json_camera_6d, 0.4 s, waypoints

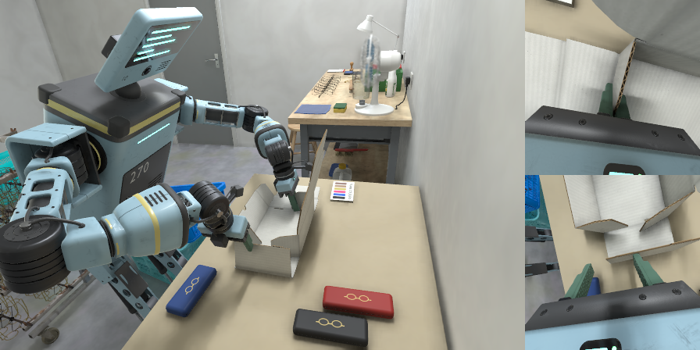R -72 181 853, 21 59 78, 94 8 -32, 71. L 117 111 1131, 33 88 36, -28 45 -85, 3. Base. Camera 1452, -8 -89 -45
{"right": {"position": [-0.072, 0.181, 0.853], "rotation": [0.248, -0.801, 0.545, 0.945, 0.076, -0.319], "gripper": 0.071}, "left": {"position": [0.117, 0.111, 1.131], "rotation": [0.901, -0.175, -0.396, -0.284, 0.451, -0.846], "gripper": 0.003}, "base": [0.000, 0.000, 0.000]}

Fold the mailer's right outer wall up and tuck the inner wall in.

{"right": {"position": [-0.065, 0.164, 0.826], "rotation": [0.440, -0.765, 0.471, 0.869, 0.230, -0.438], "gripper": 0.071}, "left": {"position": [0.117, 0.129, 1.143], "rotation": [0.905, -0.162, -0.393, -0.284, 0.457, -0.843], "gripper": 0.000}, "base": [0.000, 0.000, 0.000]}
